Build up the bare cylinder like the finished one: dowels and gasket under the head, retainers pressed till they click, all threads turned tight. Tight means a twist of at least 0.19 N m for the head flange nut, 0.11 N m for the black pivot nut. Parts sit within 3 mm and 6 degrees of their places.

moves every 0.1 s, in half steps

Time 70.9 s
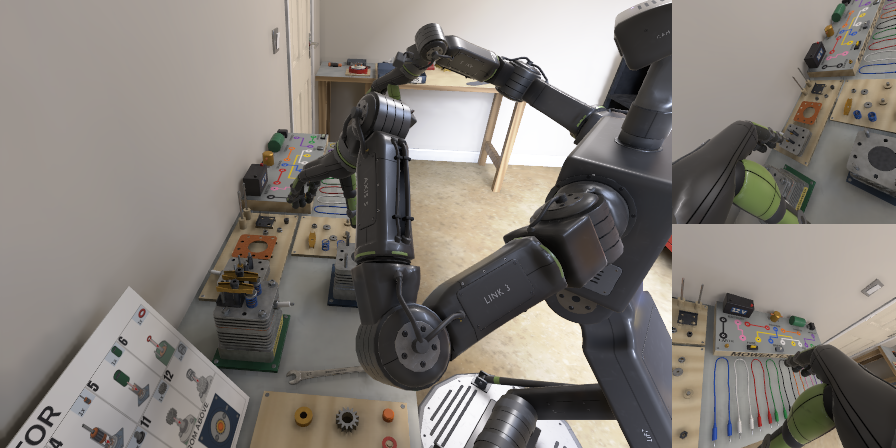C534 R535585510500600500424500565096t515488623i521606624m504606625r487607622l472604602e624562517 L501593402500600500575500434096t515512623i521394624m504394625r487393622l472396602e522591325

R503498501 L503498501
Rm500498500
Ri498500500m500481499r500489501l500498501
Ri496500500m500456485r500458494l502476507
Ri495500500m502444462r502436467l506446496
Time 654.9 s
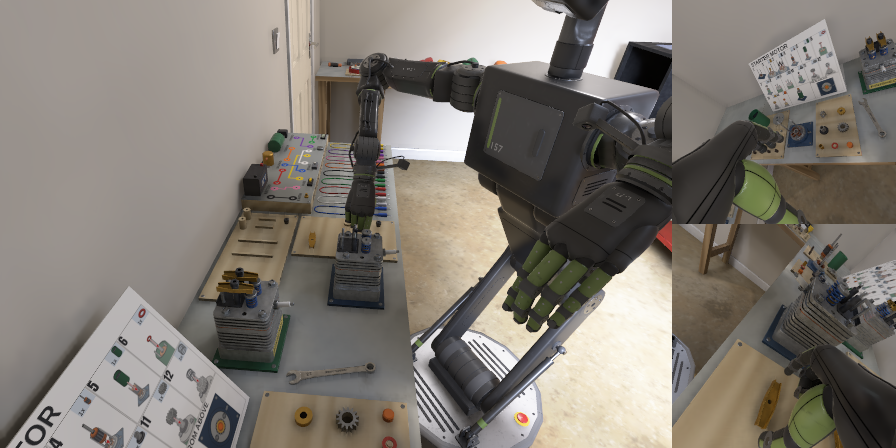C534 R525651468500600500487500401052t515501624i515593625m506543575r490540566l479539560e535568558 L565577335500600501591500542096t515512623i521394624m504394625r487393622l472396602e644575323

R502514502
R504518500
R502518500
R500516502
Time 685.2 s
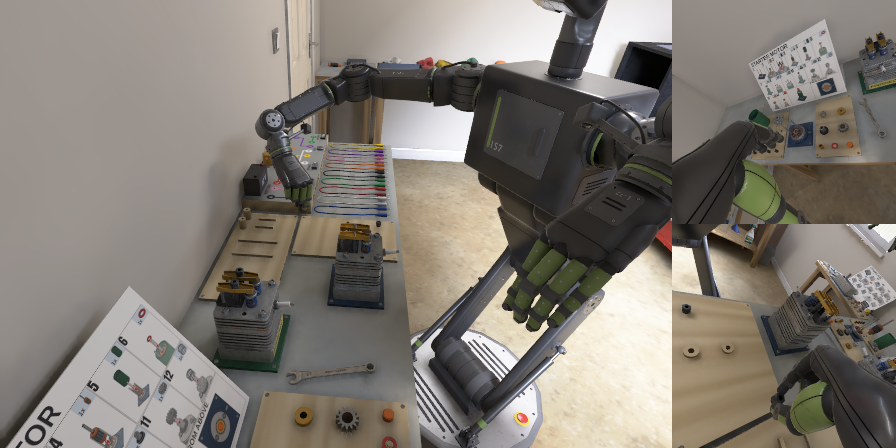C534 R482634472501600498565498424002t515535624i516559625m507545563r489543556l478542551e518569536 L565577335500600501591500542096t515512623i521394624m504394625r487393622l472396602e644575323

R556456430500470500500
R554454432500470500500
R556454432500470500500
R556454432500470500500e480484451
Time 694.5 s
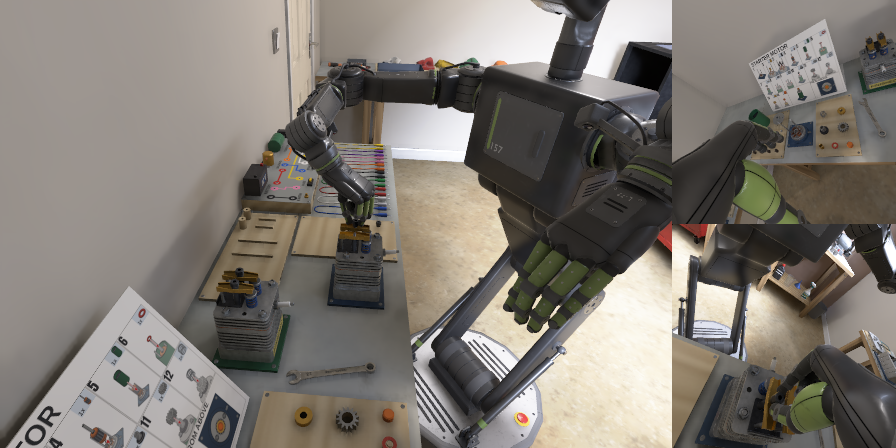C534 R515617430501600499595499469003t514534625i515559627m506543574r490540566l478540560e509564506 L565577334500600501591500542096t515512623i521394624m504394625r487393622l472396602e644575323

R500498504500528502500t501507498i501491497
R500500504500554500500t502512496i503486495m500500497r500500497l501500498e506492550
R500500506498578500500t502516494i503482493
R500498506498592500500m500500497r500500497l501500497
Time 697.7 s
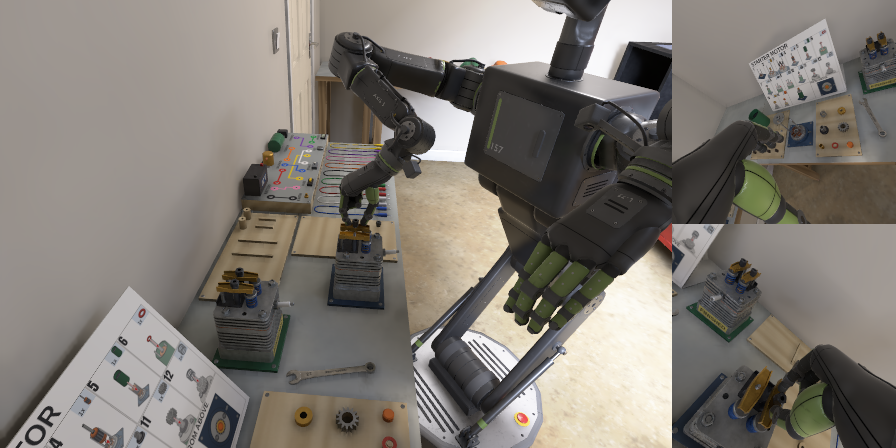C534 R515617430499600499401498489010t514530624i515565626m507545564r490542557l478541551e511545498 L565577334500600501591500542096t515512623i521394624m504394625r487393622l472396602e644575323

R500498506500398500500i500501500m500499505r500498505l501498504e505496610
R500498506500396500500m500499507r500497504l501499506
R500498504498398500500i499498500m499500505r500499505e521500597
R500498502498400500500i500498500m499500505l500499504e524486573
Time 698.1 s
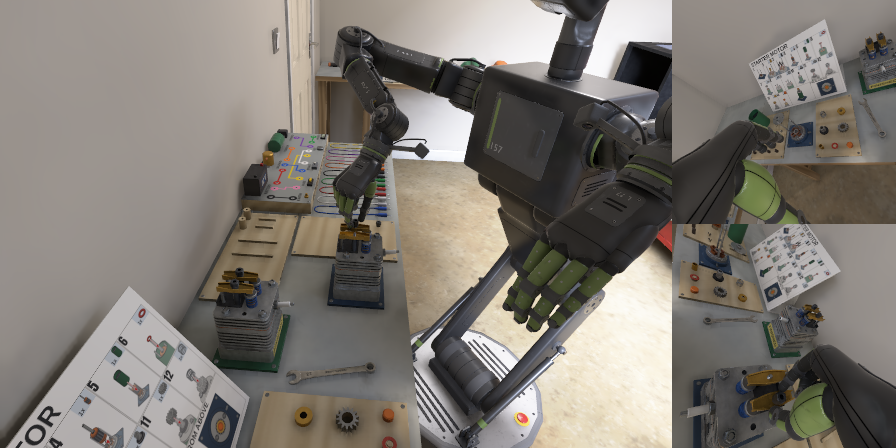C534 R515617431499600499436498423010t515529624i515565626m506543572r490540563l479540558e514545520 L565577335500600501591500542096t515512623i521394624m504394625r487393622l472396602e644575323

R500498502498416500500l500500502
R498496502498436500500m500500502r500500502l500500501e513480524
R498496502500446500500
R498496502500448500500
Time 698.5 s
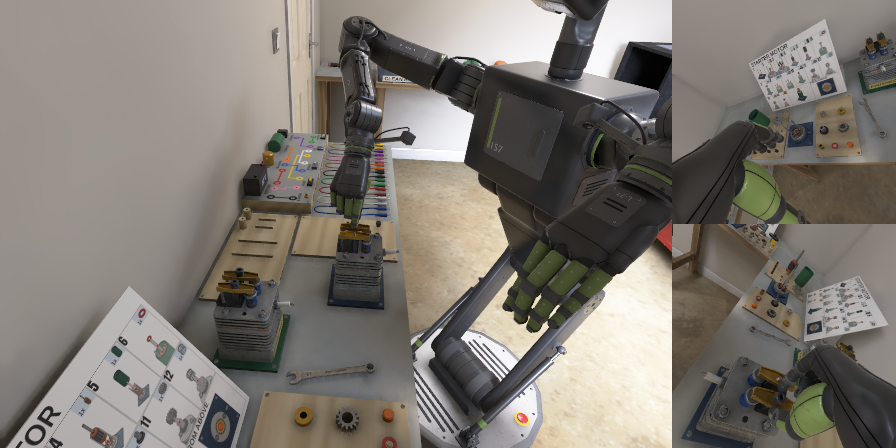C534 R515617431499600498480498402009t515529624i516564626m506543574r490540566l478539559e517540526 L565577334500600501591500542096t515512623i521394624m504394625r487393622l472396602e644575323

R498498500500448500500e496516504
R500498500500448502500e490546512
R502500504500448502500e488564512
R502500504500446500500e486574500
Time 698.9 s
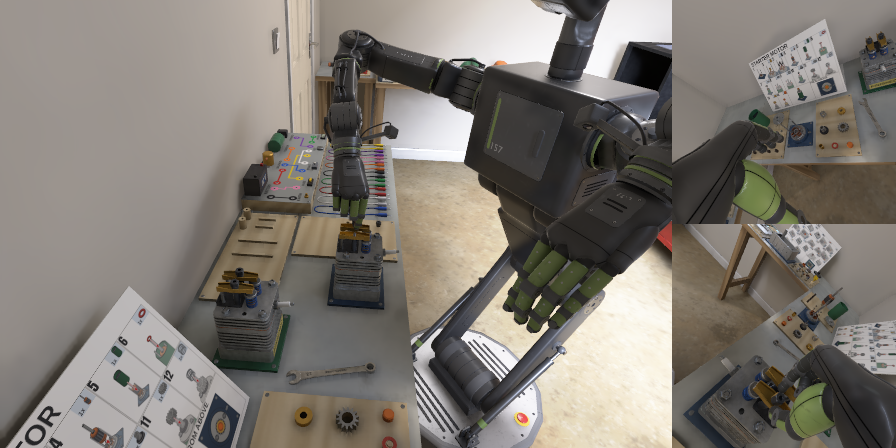C534 R515617430499600498519499402009t515529624i516564626m506543574r490540566l478539559e515548527 L565577334500600501591500542096t515512623i521394624m504394625r487393622l472396602e644575323

R500498502500432500500e484584487
R500498502500416500500
R502500502500406500500
R502496500500398502500
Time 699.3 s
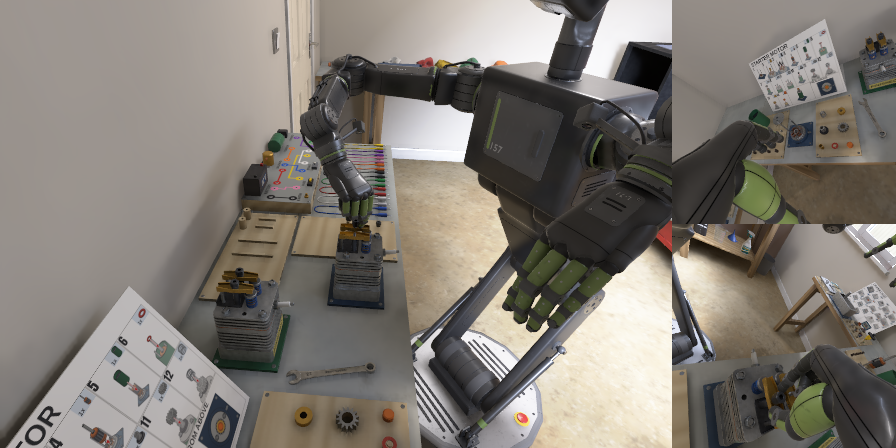C534 R515617430500600499573499432009t515529624i516564626m506543574r490540566l478539559e511562520 L565577335500600501591500542096t515512623i521394624m504394625r487393622l472396602e644575323

R502498500500406502500
R502498500500418500500
R502498502502446500500e494498444
hold
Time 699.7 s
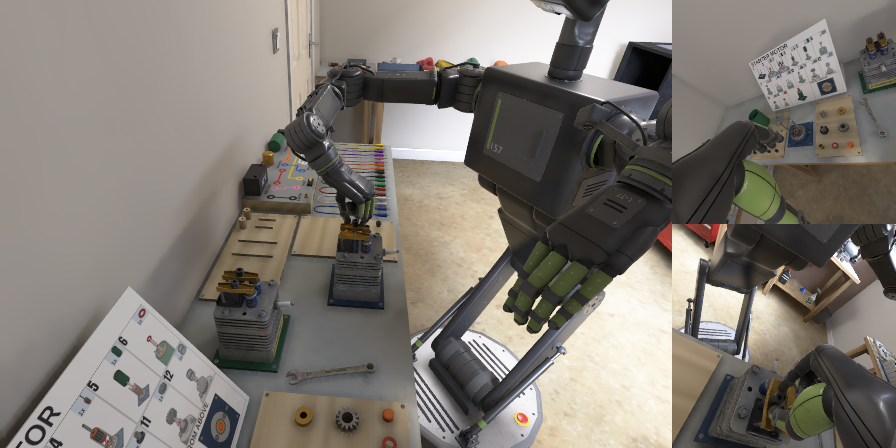C534 R515617430501600499597499476009t515529624i516564626m506543574r490540566l478539559e509564505 L565577334500600501591500542096t515512623i521394624m504394625r487393622l472396602e644575323

R500498504500496502500
hold
R500498504500500500500t500501500i500498500
R500500502500504500500t500504500i500494500
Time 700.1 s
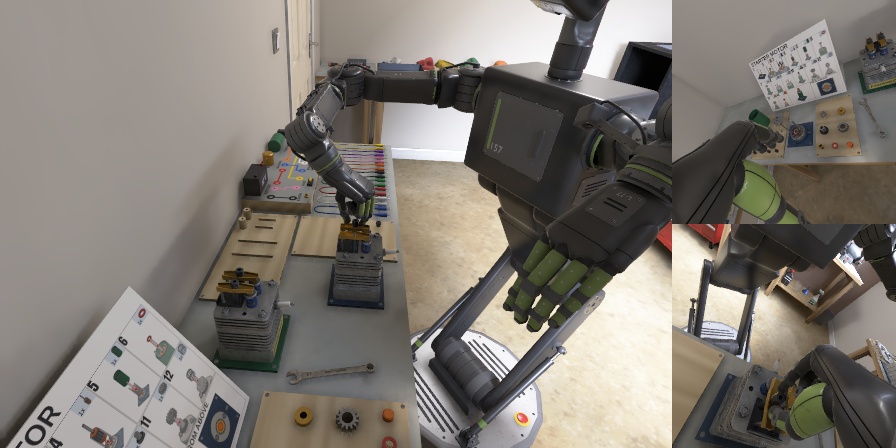C534 R515617430501600499597499476008t515530624i516563626m506543574r490540566l478539559e509564504 L565577335500600501591500542096t515512623i521394624m504394625r487393622l472396602e644575323

R500500502500510500500i500494500
R502500504500510500500t500504500i500493500
Rt500504500i500499499
R500498504500518500500t500502500
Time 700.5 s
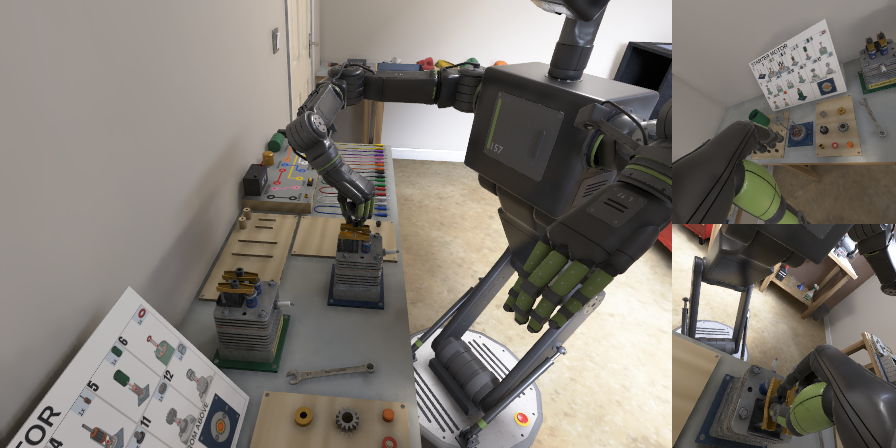C534 R515617430500600499595499470003t515533625i515560626m506543574r490540566l478539559e509564506 L565577334500600501591500542096t515512623i521394624m504394625r487393622l472396602e644575323

R500498504500544500500t501505498i502491497m500500499r500500499
R500500504500570502500t501509497i502485496m500500497r500500497l501500498e508492564
R500498504498590502500t502513495i503481494
R500498506498596500500m500500497r500500497l501500497e518482575
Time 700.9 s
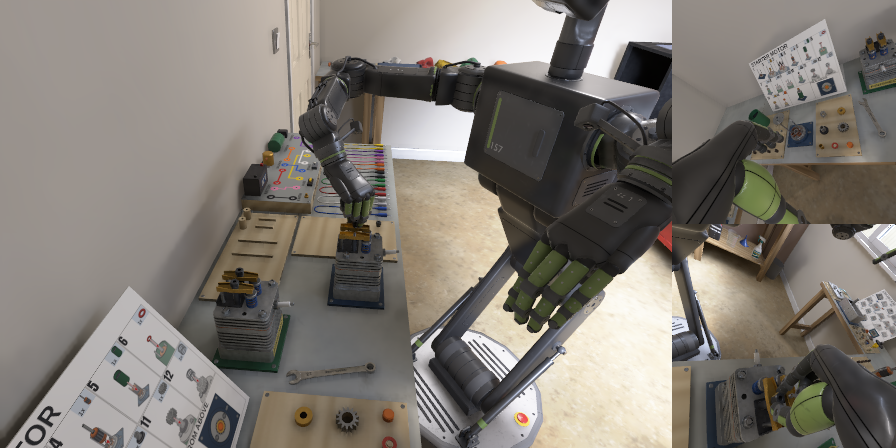C534 R515617430500600499565500424002t514534624i516558626m506544572r491540564l479539558e511562518 L565577334500600501591500542096t515512623i521394624m504394625r487393622l472396602e644575323

R500498506498592500500t502513496i503483494m500500497r500500497e520468565
R500498504498586500500m500500497l500500498e517458543
R500498504498576500500m500500497r500500497l500500498
R500498506498568500500t503513496m500500497r500500497l500500498
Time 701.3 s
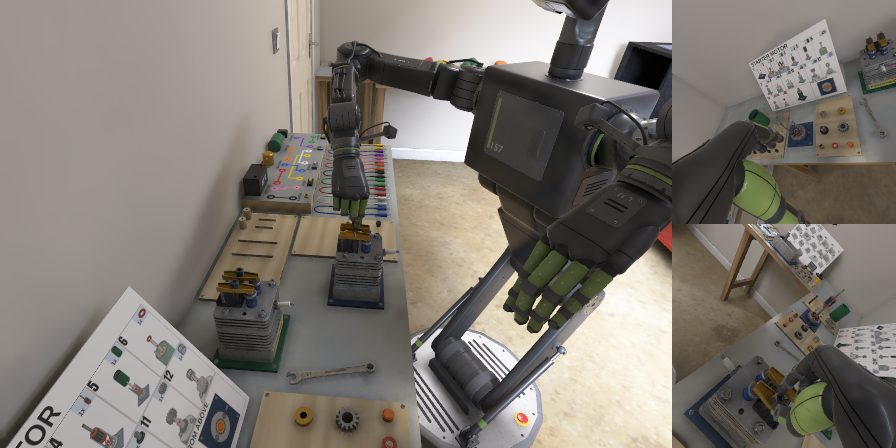C534 R515617430499600498510498400002t514534624i516558626m506544568r491540560l479540555e515555529 L565577334500600501591500542096t515512623i521394624m504394625r487393622l472396602e644575323

R502500506500566500500
R502500506500568500500m500500497r500501498l500501498e502498502
R504500506500570500500
R504500506500574500500m500500497r499501498l500501498
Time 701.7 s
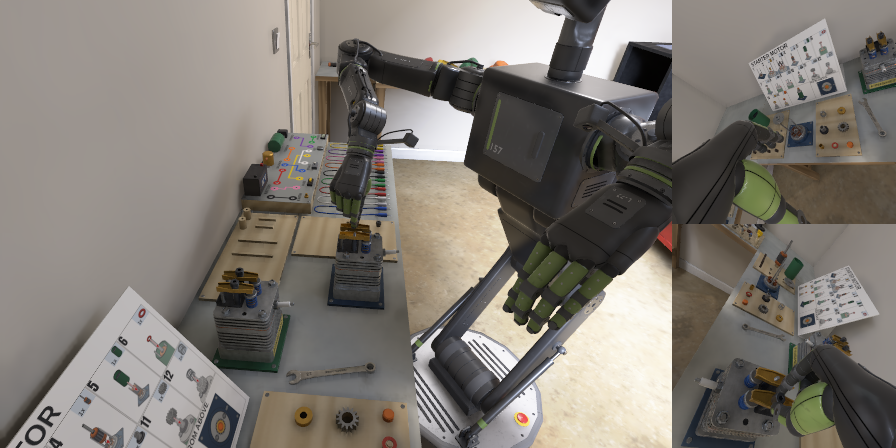C534 R515617430499600498460498408001t514535624i516559626m506544565r491540558l479540553e515553530 L565577334500600501591500542096t515512623i521394624m504394625r487393622l472396602e644575323

R502500504500584500500
R504500504500594500500
R504498502502600502500m500501499r500502499l500501499
R504498502502602502500e478500387
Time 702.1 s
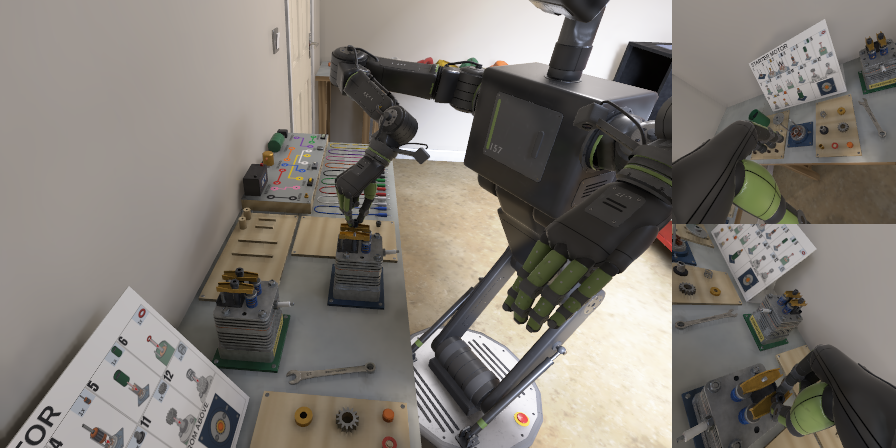C534 R515617430499600498410498456002t515535624i516558626m506545563r490541556l478541551e511556517 L565577335500600501591500542096t515512623i521394624m504394625r487393622l472396602e644575323

R504498502502604502500
R504498500502602500500e496488384
R504498500502592500500e507460398
R504496502502574502500e515444417
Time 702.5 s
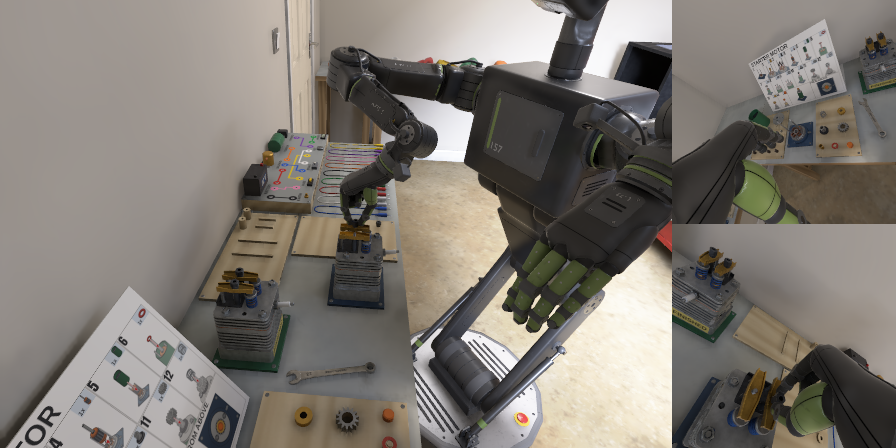C534 R515617430498600499403499526002t514535624i516558626m506545563r490542556l478542551e510552494 L565577334500600501591500542096t515512623i521394624m504394625r487393622l472396602e644575323

R504496502500544502500
R504496502500516500500e507486478
hold
Rt504513496r500501500
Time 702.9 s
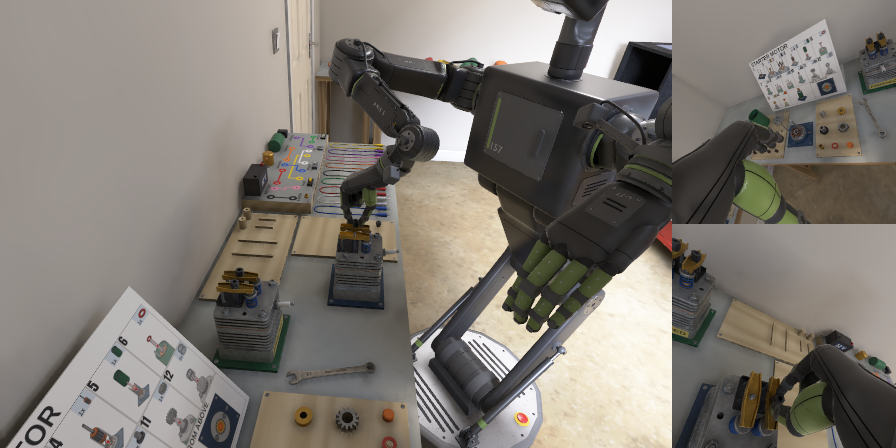C534 R515617430498600499408498538002t515535624i516558626m506545563r490542556l478542551e511547488 L565577335500600501591500542096t515512623i521394624m504394625r487393622l472396602e644575323

Rt503510497i502486495
R504498500500494500500t501504499i501495499
R502498500500486500500t499499500i500501500r500499500
R502498502502466500500t499497500i500503500
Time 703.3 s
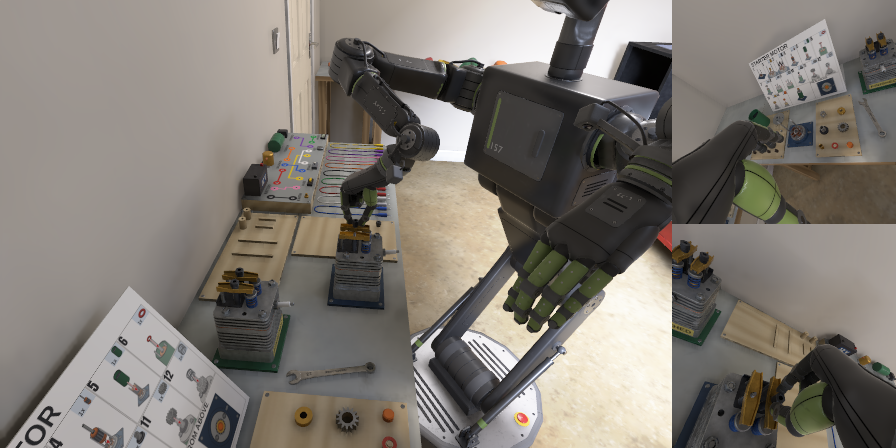C534 R515617430498600499405498531004t515534624i516561627m506545563r490542556l478542551e511547489 L565577334500600501591500542096t515512623i521394624m504394625r487393622l472396602e644575323

R502500502502444500500t500495500i500504499
R500498504500424500500t500495500i499505499m500501503r500499504l500499501
R500498504500406500500t500498500i499504498m500498507l501498505e499490596
R500498506500398500500i499501499m500499504l500499504
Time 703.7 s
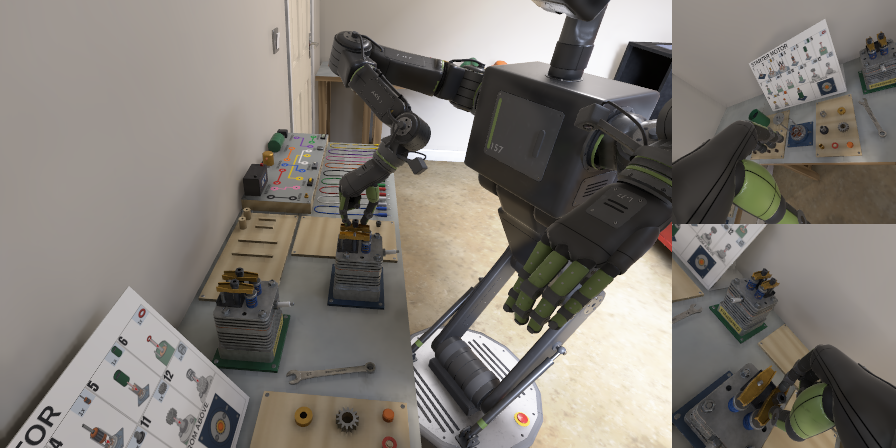C534 R515617430498600499405498470010t515529624i515565625m506544568r490541560l479540554e511545503 L565577334500600501591500542096t515512623i521394624m504394625r487393622l472396602e644575323

R500496504500396500500i500499500m500499506r500499505l500499503e513498610
R500498504498398500500m500500505r500499505l501498503
R500498504498400498500m500500505e524488577
R498498502500416500500l501499502
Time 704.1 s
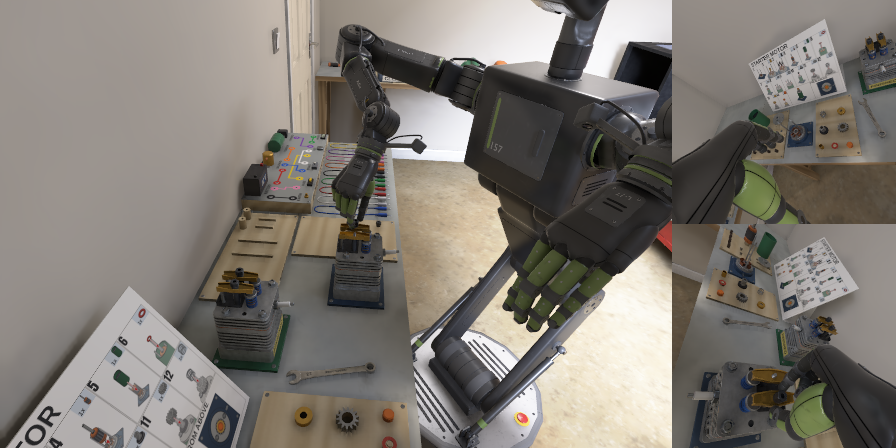C534 R515617431499600499451498413009t515530624i515565626m507543573r491540565l479538558e515544524 L565577335500600501591500542096t515512623i521394624m504394625r487393622l472396602e644575323

R498496500498436500500i500499500m500500502r500500501l500500501e513478522
R500498502500444500500
R498496502500448500500l500501501
R498498500500448500500e496516504
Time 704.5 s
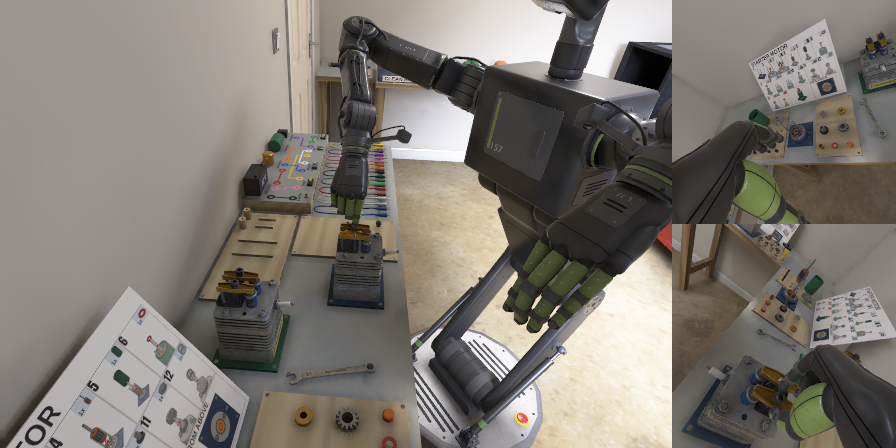C534 R515617430499600499490499400009t515530624i515564626m507543574r491540565l479539559e517540526 L565577334500600501591500542096t515512623i521394624m504394625r487393622l472396602e644575323

R498498502500446500500l500501501e490550512
R500500504500446500500e488568512
R502498502500442500500e486574500
R502498502500428502500e483580483
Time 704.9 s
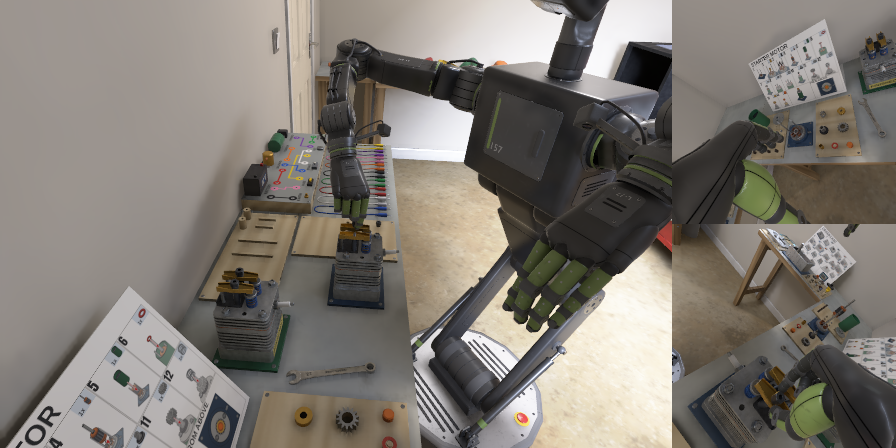C534 R515617430500600499532499405009t515530624i515564626m507543574r491540565l479539559e514553527 L565577335500600501591500542096t515512623i521394624m504394625r487393622l472396602e644575323

R502498502500414502500
R502500502500402500500
R500496498500398500500
R502498500500408500500
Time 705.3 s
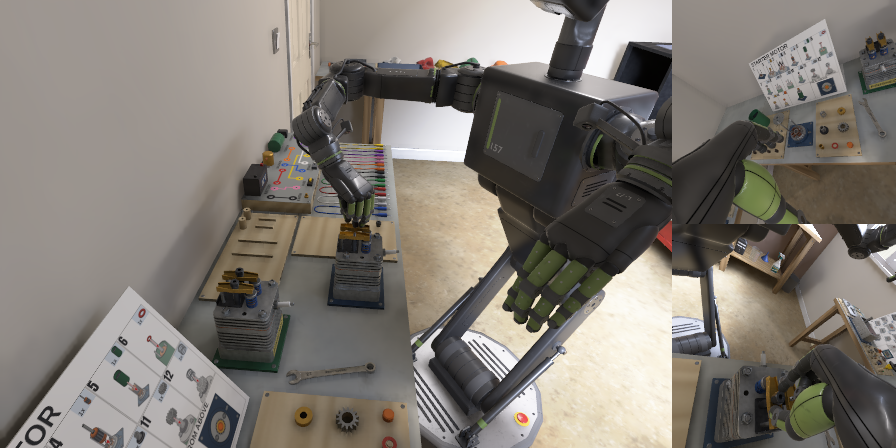C534 R515617430500600499587499450009t515530624i515564626m507543574r491540565l479539559e510563514 L565577334500600501591500542096t515512623i521394624m504394625r487393622l472396602e644575323

R502498500500424500500
R500498502500452500500e497498454
hold
hold
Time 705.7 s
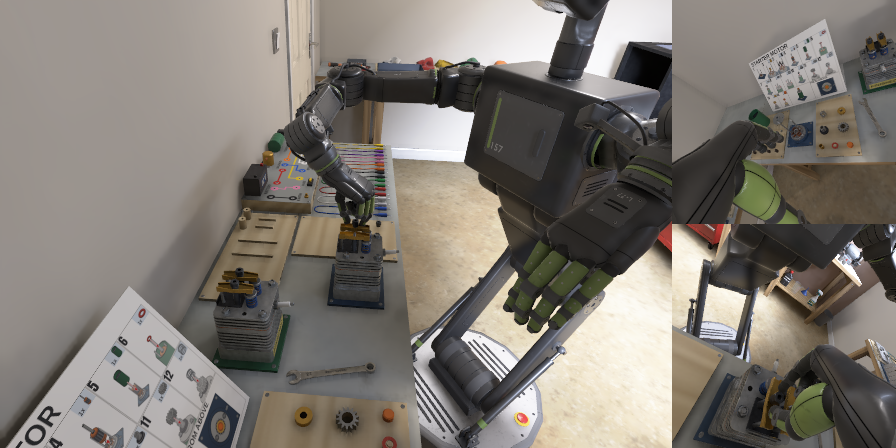C534 R515617430501600499597499477009t515530624i515564626m507543574r491540565l479539559e509564504 L565577334500600501591500542096t515512623i521394624m504394625r487393622l472396602e644575323

hold
R502498504502506502500t500502500i500496500
R502498502502512502500t500504500i500494500
hold
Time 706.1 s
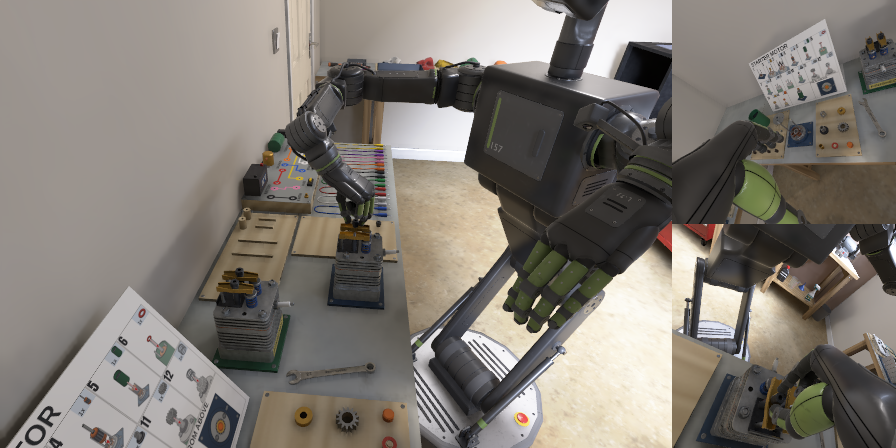C534 R515617430500600500596500472005t515532624i515561626m507543575r491540565l479539559e509564505 L565577334500600501591500542096t515512623i521394624m504394625r487393622l472396602e644575323

R502500504500508500500t500504501i500498500
R500500504500528500500t500503500
R500500504498554502500t501502499i501494498
R502498504498580502500t501507497i502489496m500500497r499500498l500500499e510490574
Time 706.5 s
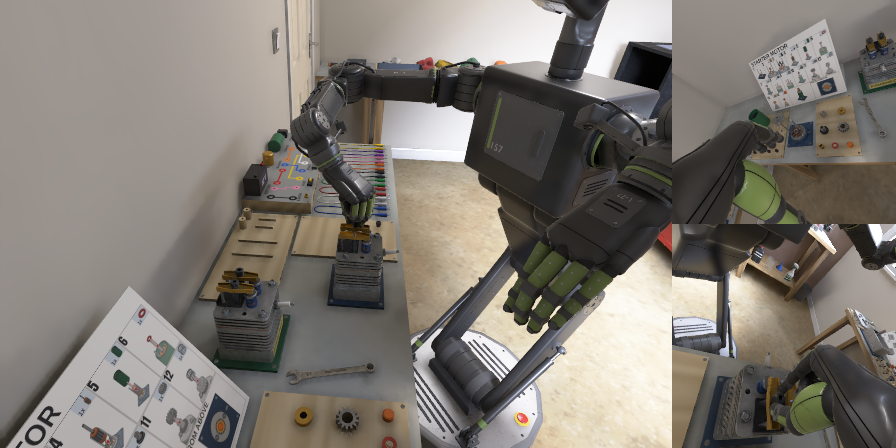C534 R515617430499600500584500445003t515534624i516560626m507543575r491540565l479539559e510564511 L565577334500600501591500542096t515512623i521394624m504394625r487393622l472396602e644575323

R502498506498596500500t502512495i503484494r500500497l500500497
R500498506498594500500t502513496i503484495m500500497l501500497e520474573
R500496504498590500500m500500497r500500497e520458557
R502496504498580500500m500500497r500500497l501501498
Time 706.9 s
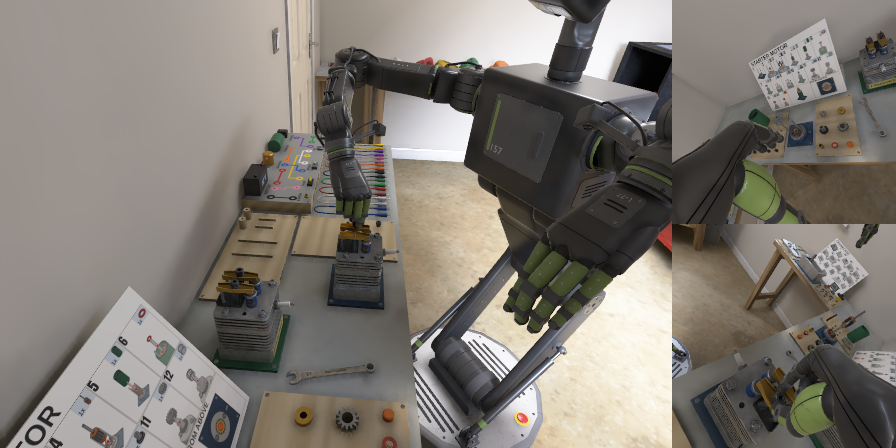C534 R515617430499600499530499404002t514535624i517559626m507544570r490540562l479539556e514558526 L565577334500600501591500542096t515512623i521394624m504394625r487393622l472396602e644576323

R502498504498570500500m500500497l500500498
R502498504500566500500t503512496m500500497r500500497l500500498
R502498506500564500500t504512496i501485494m500500497l500500498e504466500
R502498506500564500500
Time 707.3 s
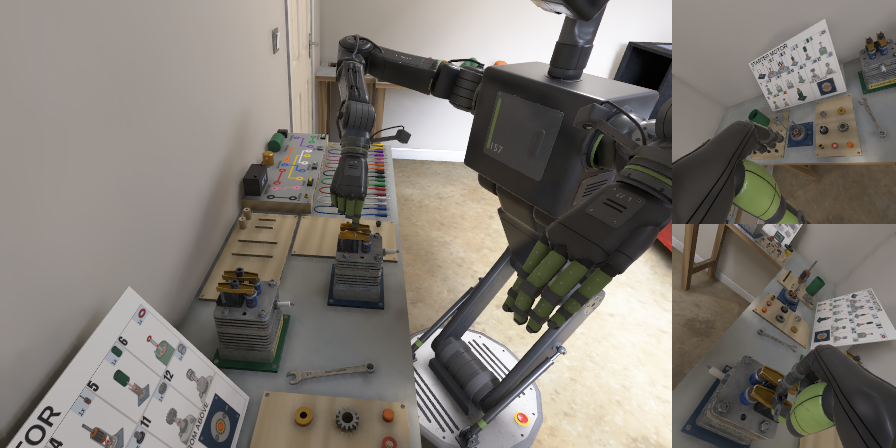C534 R515617430499600499481499402002t514535624i516559626m507544567r490540559l479540554e516551530 L565577334500600501591500542096t515512623i521394624m504394625r487393622l472396602e644575323

R502498504500564500500m500500497r500501498l500501498
R504500504500568502500
R504498504500580502500e485504456
R504498504500592502500m500501498r499501499l500501499
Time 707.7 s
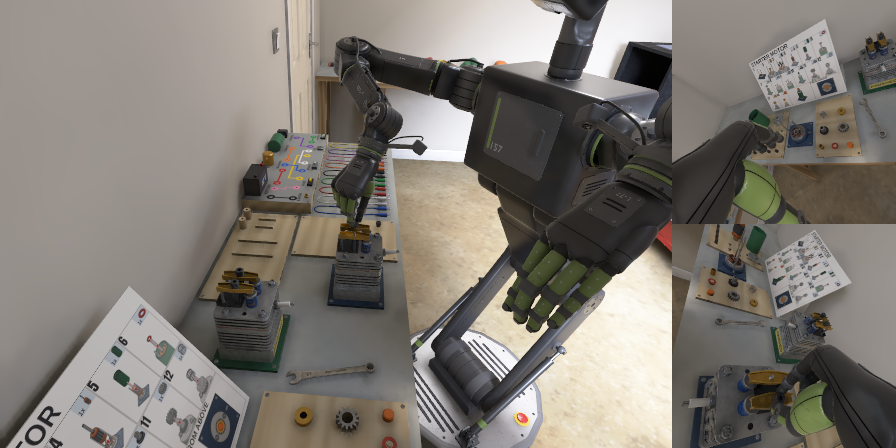C534 R515617430499600498432498427001t515535624i516559626m507544564r491541557l479541552e514551524 L565577335500600501591500542096t515512623i521394624m504394625r487393622l472396602e644575323

R504498502500598502500e477498409
R504498502500602502500
R504498502500604502500r500502499e488502382
R504496500502604500500e496496386
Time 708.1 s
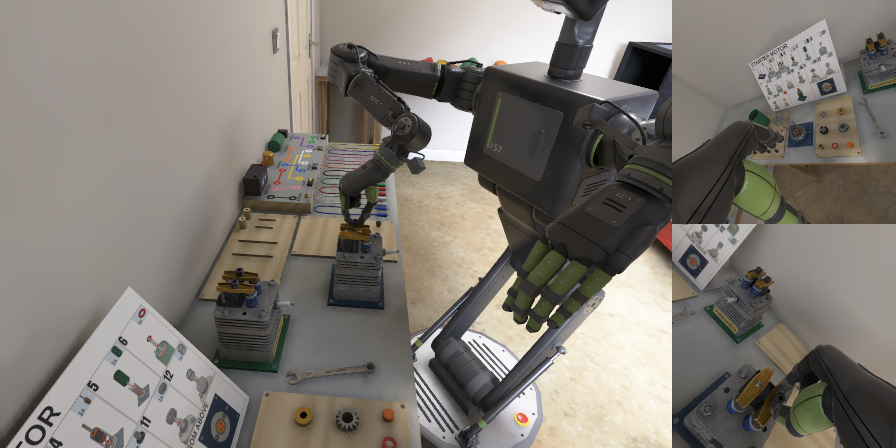C534 R515617430498600498400498494002t515535624i516559626m507545563r490542556l478542551e510552504 L565577334500600501591500542096t515512623i521394624m504394625r487393622l472396602e644575323

R504496500502592500500e509472398
R504496500502574502500e517454415
R504496502502544502500
Re505486482
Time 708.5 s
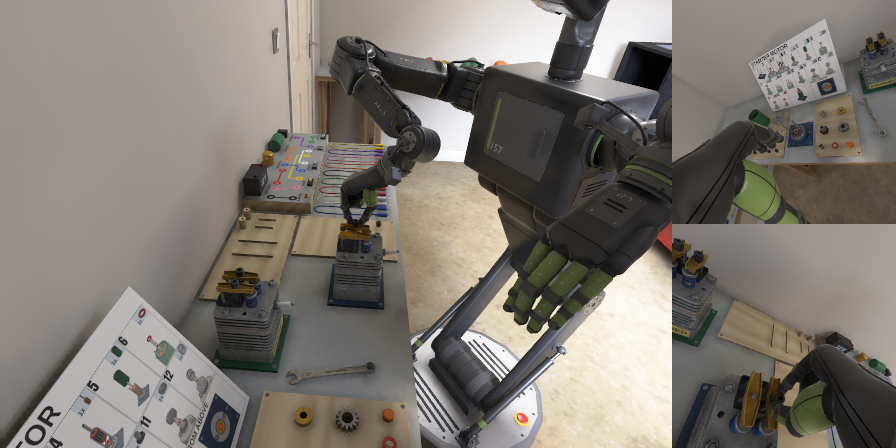C534 R515617430497600500408498538002t515535623i516559626m507545563r490543556l478542551e512546488 L565577334500600501591500542096t515512623i521394624m504394625r487393622l472396602e644575323

R502496502
R502496502500500500500
hold
Rt501509498i502487496
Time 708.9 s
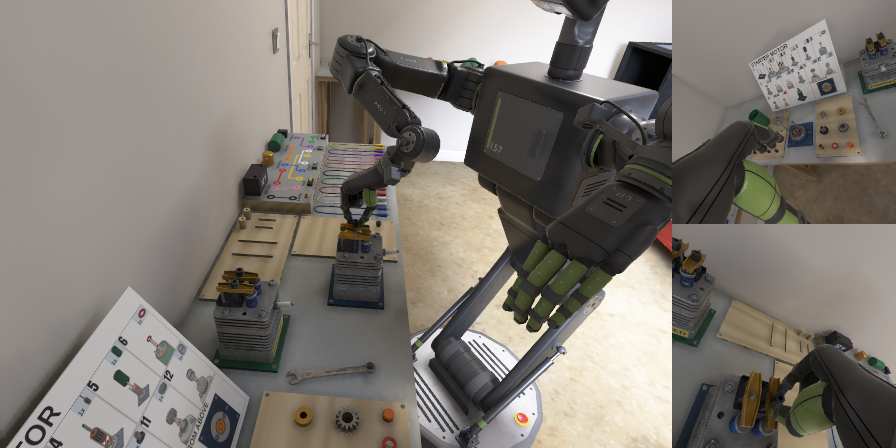C534 R515617430497600500408498538002t516535624i516559626m507545563r490543556l478542551e512545487 L565577334500600501591500542096t515512623i521394624m504394625r487393622l472396602e644575323

R502496500500494500500t501503499i501495499
R502496502500486500500t500499500i500501500
R502496502500468500500t501497500i500503500
R502498502502446500500t500496500
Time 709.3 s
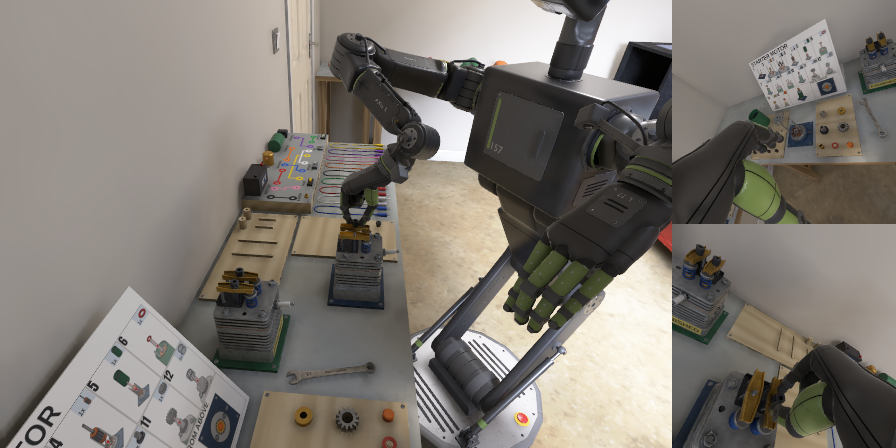C534 R516617430498600499402498521006t516533624i515562626m507545563r490543556l478542551e512544490 L565577334500600501591500542096t515512623i521394624m504394625r487393622l472396602e644575323

R500498504502422500500i500502499e498486566
R500498506500406500500t500499500
R500498506500398498500t500501500e505496608
R500500506500396498500t500501500i499502500m500500502r500499501l500499501
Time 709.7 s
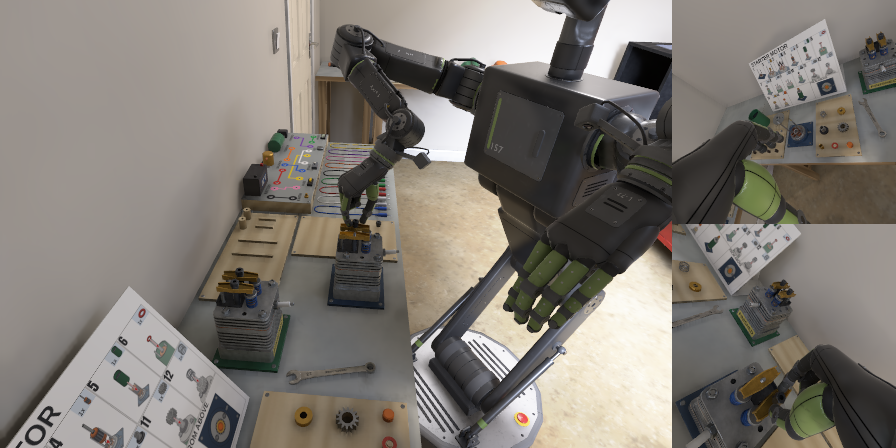C534 R515617430499600499412498452008t516532624i515564625m507545563r490543556l478542551e512542508 L565577335500600501591500542096t515512623i521394624m504394625r487393622l472396602e644575323

R500498504500400500500m500499503r500499502e517504598
R500498504500406500500t500499500i500501500m500500504r500499504l501497503
R500498502498420500500i500499500m500500503r500499503l501499505e519480545
R498498500498438500500t499498501m499499507r500499507l500500504
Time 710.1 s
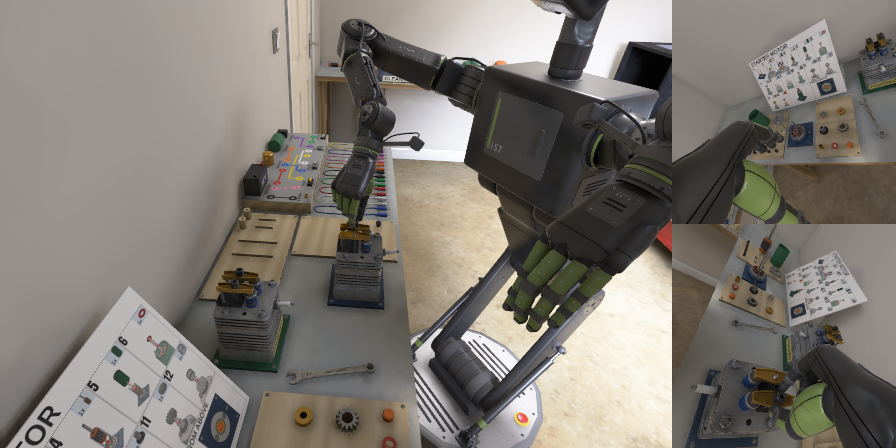C534 R515617431498600499459498409009t515531624i515565625m507544567r490541560l479539555e516541524 L565577335500600501591500542096t515512623i521394624m504394625r487393622l472396602e644575323

R498498500500448500500r500499505l500500503
R500498502500450498500r500499505
R500496502500450500500m500500502r500500502l500500502e500506506
R498496502500450502500m500501502e490546514
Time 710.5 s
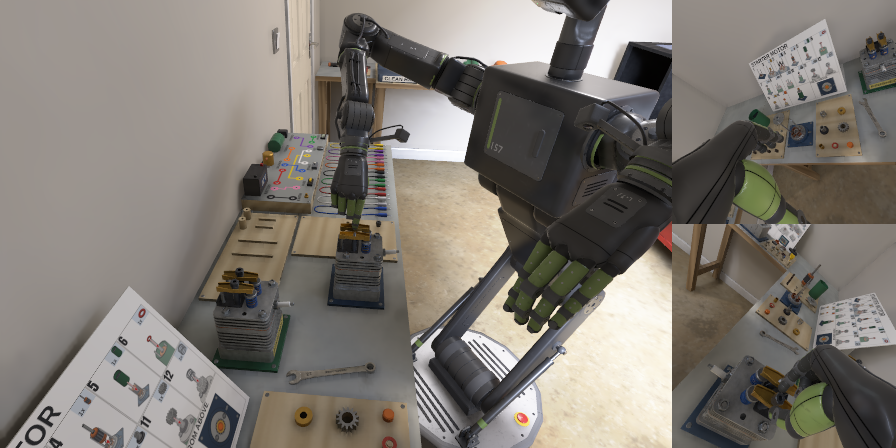C534 R515617430499600499495499400009t515530625i515564626m506543572r490540565l478539558e517538525 L565577334500600501591500542096t515512623i521394624m504394625r487393622l472396602e644575323

R500500504500448500500r500500501l501500502e486568514
R500500504500446500500l501500501e486572506
R502500502500438500500m500500501e484580493
R502498502500422500500
